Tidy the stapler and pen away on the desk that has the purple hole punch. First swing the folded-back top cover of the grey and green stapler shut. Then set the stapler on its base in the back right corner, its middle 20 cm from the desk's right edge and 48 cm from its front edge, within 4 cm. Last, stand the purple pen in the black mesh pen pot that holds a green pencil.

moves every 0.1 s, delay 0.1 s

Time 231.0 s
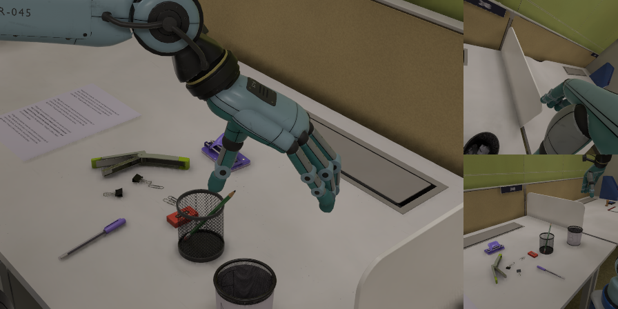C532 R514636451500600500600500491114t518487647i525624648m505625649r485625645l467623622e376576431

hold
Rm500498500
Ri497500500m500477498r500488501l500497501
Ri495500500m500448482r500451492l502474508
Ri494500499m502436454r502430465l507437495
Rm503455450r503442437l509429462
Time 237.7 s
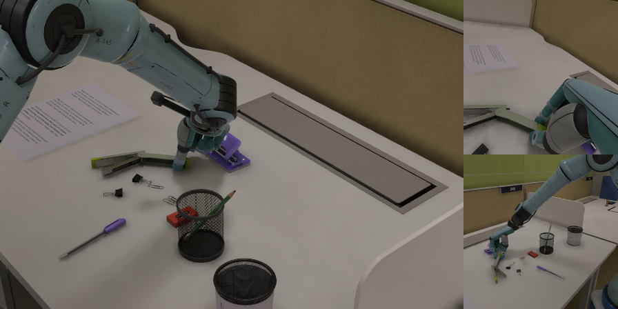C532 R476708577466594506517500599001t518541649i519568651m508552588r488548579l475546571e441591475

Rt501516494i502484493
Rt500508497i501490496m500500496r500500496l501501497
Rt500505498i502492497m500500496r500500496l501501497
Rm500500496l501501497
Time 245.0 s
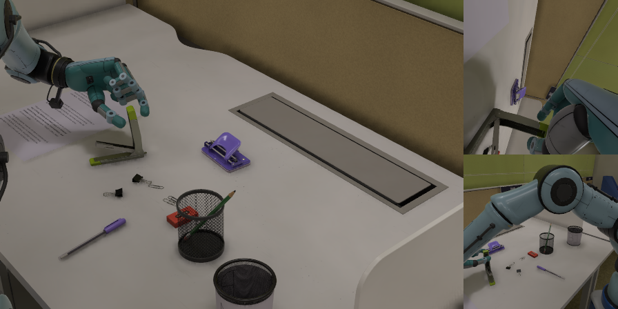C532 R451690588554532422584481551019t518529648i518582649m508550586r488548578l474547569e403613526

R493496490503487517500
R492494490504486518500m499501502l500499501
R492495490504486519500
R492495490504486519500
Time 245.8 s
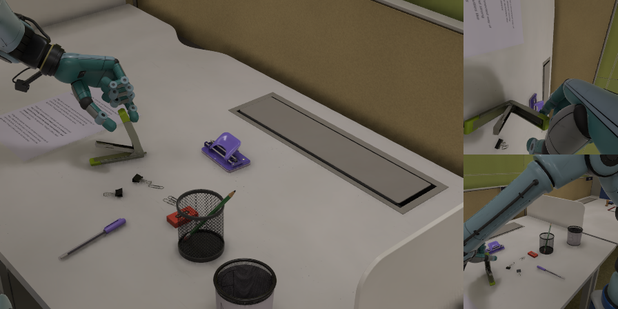C532 R446689583557560444566508575022t518528648i518584649m507551588r488548578l474546570e404592501

R497497491504485518500
R498497492504485518500
R498497492504486519500
R499498492504486519500
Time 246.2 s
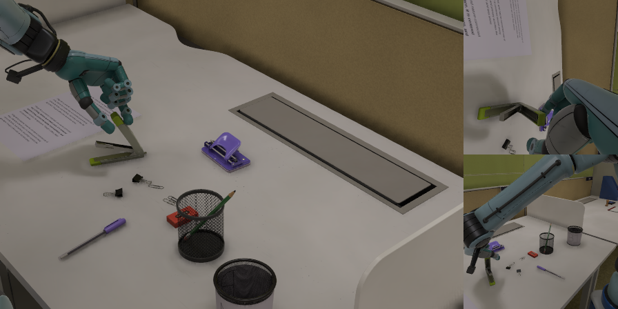C532 R445689580551574456549517586022t518528648i518584649m507551588r488548578l474546570e408584486

R499498493504486519500
R499499493504486519500
R500500493504486519500
R501500494504486519500
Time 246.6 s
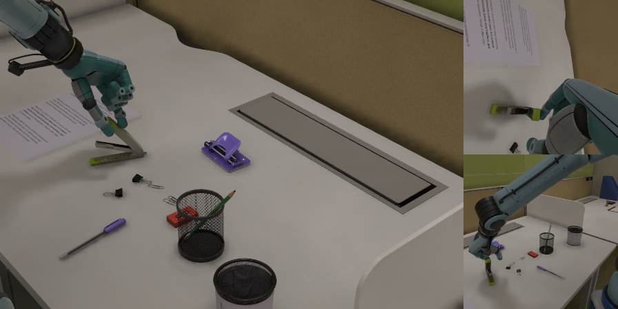C532 R444689578540586467529522593022t518528648i518584649m507551588r488548578l474546570e412579474

R501502494504486519500
R501503494504486519500
R501503495504486519500
R502504496504486519500
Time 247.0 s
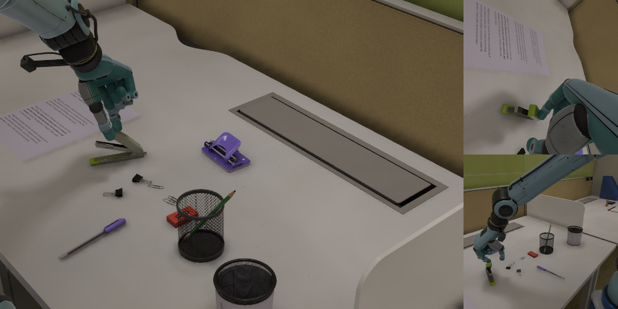C532 R443690576525594477508522597022t518528648i518584649m507551588r488548578l474546570e415576467

R502505496504486518500
R503506496504486519500
R502507496504486519500
R502508497504486519500
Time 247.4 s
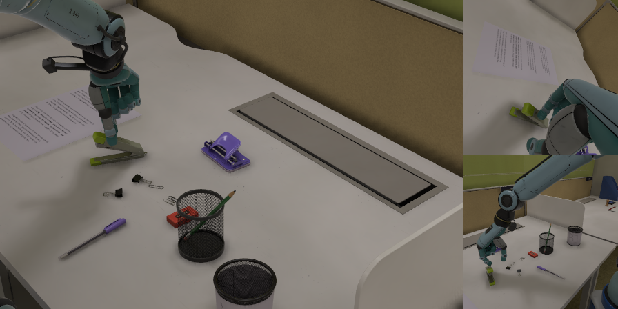C532 R443692575508598484487517598022t518528648i518584649m507551588r488548578l474546570e419575465

R501507499504487518500
R501506500503489515500
R501502501502492512500
R502495503502493509500
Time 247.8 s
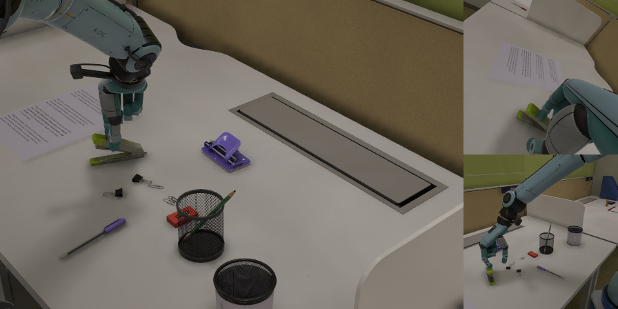C532 R443694575492599488471509595022t518528648i518584649m507551588r488548578l474546570e424577469

R503492508502494509500
R505493516502493510500
R506497520501493510500
R505500520501494508500
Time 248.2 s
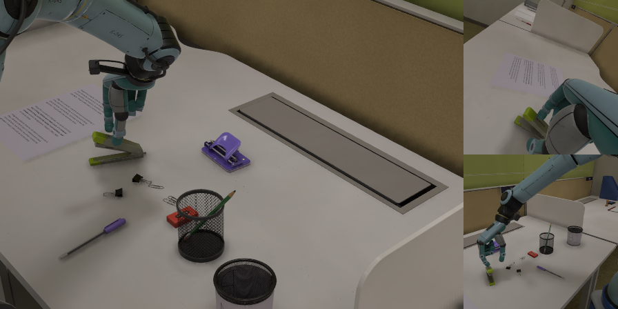C532 R443692578482598489462503593022t518528648i518584649m507551588r488548578l474546570e428579473

R504501514501496505500
R502501508
hold
hold
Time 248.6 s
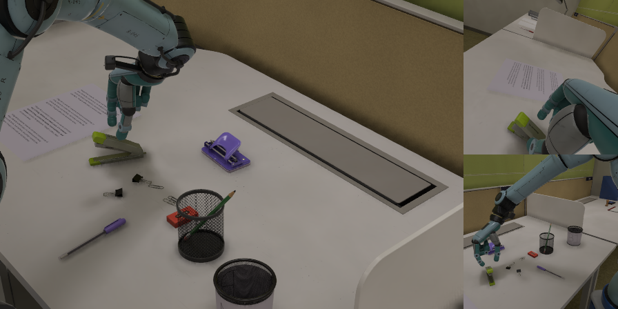C532 R445692583477597489458500591022t518528648i518584649m507551588r488548578l474546570e432583480

hold
R498505501500504500500
R497510502500508500500
R497517502500509500500
R498522501500509500500
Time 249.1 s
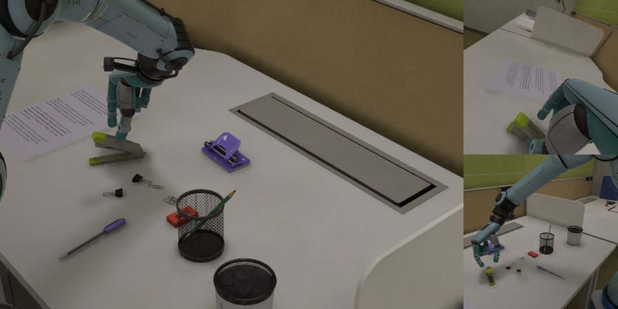C532 R444694583476597490461500592022t518528648i518584649m507551588r488548578l474546570e432583480

R499522500
R500517500
R500509500
hold
